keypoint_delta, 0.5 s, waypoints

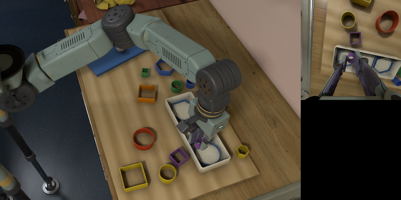R 136 726 414, -1 100 0, -55 0 84, 20. Base. Camera 1727, 0 80 60, 100 -1 0

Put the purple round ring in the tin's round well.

R528511497501500504506500497 B500500500
